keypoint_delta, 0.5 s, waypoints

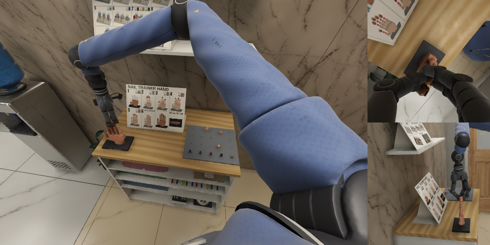R -393 551 586, 0 100 -6, 39 -5 -92, 0, tips 0 -13 175, 15 -4 173, -15 17 178. Head -26 43. Camera 745, 0 69 72, 100 0 0

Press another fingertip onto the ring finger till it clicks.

R500515499501501501501500501t500522489i500490494m500475489 E501500
